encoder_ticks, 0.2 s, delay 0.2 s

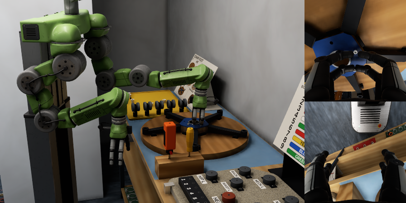R joints -5 -68 72 110 118 150 33, 267 -181 58, 0 0 -100, 0 100 0, 126, tips 18 -74 147, 18 74 147, -18 74 147, -18 -74 147. L joints -4 14 73 14 51 -134 148, 575 157 85, -9 -1 -100, 7 -100 0, 8, tips 19 13 131, 18 -11 131, -18 -8 130, -18 7 130. Torso joints 664. Base. Camera 629 -1594 782, -15 94 -32, 99 15 -1
1990,1278,2863,3296,3389,3759,2423,126,18,-74,147,18,74,147,-18,74,147,-18,-74,147,2000,2206,2876,2212,2625,521,3735,8,19,13,131,18,-11,131,-18,-8,130,-18,7,130,664,0,0,2048

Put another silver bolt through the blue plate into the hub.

1990,1278,2863,3296,3389,3759,2423,126,18,-74,147,18,74,147,-18,74,147,-18,-74,147,2001,2211,2893,2197,2636,505,3745,18,19,18,131,18,-17,131,-18,-16,131,-18,16,131,664,0,0,2048
